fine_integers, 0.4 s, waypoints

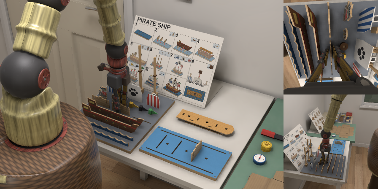R 542 181 29, 0 0 -100, 98 20 0, 17. Base. Camera -508 -922 1207, 59 55 -59, 67 -74 -2
54235,18089,2904,19844,24327,11,1696,0,0,0

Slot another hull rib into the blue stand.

54199,17887,2866,19842,24331,12,1701,26,-9,0
